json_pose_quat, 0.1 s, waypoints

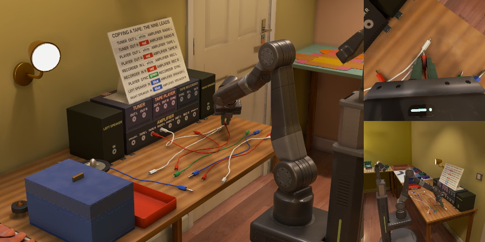R 527 -241 841, 34 -36 -87, -72 -69 0, 11. Base. Camera -775 1728 1738, 58 -74 -35, -79 -62 -1
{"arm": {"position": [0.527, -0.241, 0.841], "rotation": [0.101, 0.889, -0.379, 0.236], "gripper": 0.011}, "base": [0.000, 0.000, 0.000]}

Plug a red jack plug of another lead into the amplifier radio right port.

{"arm": {"position": [0.563, -0.171, 0.875], "rotation": [0.068, 0.933, -0.247, 0.251], "gripper": 0.000}}
